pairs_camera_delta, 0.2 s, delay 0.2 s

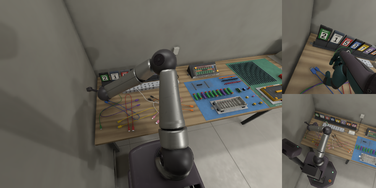R -234 19 839, -21 55 81, 15 -80 58, 13, tips 17 28 107, 17 66 108, 6 44 74, -10 40 66, -21 39 59. Base. Camera 762, 0 -61 -79

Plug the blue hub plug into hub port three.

position x=-16 y=+28 z=+25 rotation rx=+2.7 ry=+0.1 rz=+20.0 grip=-1 thumb thumb_x=+0 thumb_y=+0 thumb_z=+0 index index_x=+0 index_y=+0 index_z=+0 middle middle_x=+0 middle_y=+0 middle_z=+0 ring ring_x=+0 ring_y=+0 ring_z=+0 little little_x=+0 little_y=+0 little_z=+0 | base forward=+0 left=+0 turn_left=+0.0
